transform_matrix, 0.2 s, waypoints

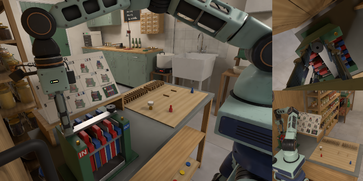R 442 443 229, 0 0 -100, 95 -31 0, 44. Base. Camera 23 571 486, 63 -67 -38, -74 -67 -4
matrix: 0.309 0.951 -0.002 0.442 0.951 -0.309 -0.002 0.443 -0.003 -0.001 -1.000 0.229; gripper: 0.044
base: 0.000 0.000 0.000

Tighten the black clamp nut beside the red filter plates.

matrix: -0.182 0.983 -0.001 0.441 0.983 0.182 -0.003 0.444 -0.003 -0.001 -1.000 0.229
